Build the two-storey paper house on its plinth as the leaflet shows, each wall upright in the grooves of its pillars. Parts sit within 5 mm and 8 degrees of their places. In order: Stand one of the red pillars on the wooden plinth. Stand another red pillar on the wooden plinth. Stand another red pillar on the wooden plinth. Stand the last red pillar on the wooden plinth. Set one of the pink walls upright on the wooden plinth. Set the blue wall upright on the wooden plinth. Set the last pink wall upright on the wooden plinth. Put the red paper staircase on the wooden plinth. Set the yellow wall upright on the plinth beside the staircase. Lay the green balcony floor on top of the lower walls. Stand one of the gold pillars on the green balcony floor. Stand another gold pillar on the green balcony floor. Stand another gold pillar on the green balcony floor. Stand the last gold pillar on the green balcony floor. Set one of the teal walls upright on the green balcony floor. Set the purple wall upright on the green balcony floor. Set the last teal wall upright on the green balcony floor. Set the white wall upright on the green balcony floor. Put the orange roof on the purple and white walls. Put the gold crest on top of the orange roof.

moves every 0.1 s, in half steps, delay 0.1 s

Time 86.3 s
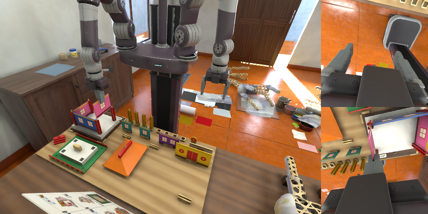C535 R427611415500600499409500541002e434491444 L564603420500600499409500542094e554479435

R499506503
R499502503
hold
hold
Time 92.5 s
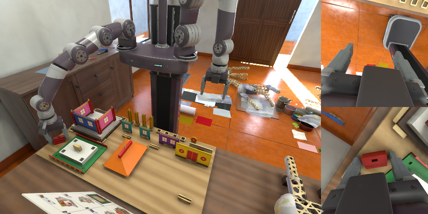C535 R367659396500600500591500541051e400559439 L564603420500600499409500542094e554478435

hold
hold
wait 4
R502498504
hold
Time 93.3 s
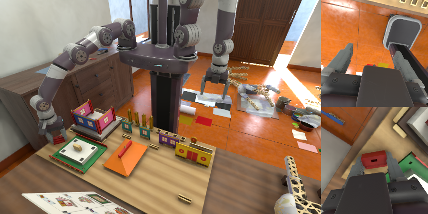C535 R367659396500600500591500541052e400559439 L564603420500600499409500542094e554478435

R501498502
hold
R501494502
R501468502
R501438502
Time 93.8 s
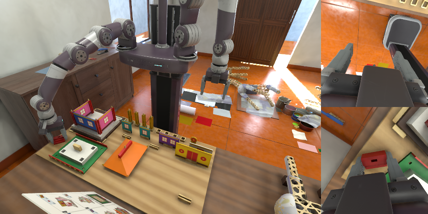C535 R367659396500600500591500541052e400558439 L564603420500600499409500542094e554478435

R501402502
R502380504
R502368504501498497500
R506372508501494497500
